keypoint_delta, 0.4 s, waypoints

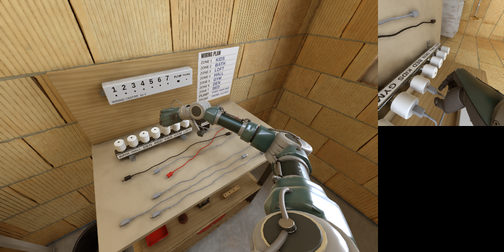R -118 444 564, -39 51 76, -87 7 -49, 9, tips 15 30 124, 16 65 125, 7 45 65, -10 42 58, -22 41 53. Base. Head -33 41. Camera 599, 0 65 76, 100 0 0

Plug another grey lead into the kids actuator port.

R500499500495501499503501503t500502500i500497500m499499510r500498508l500498507 B500500500 E501500
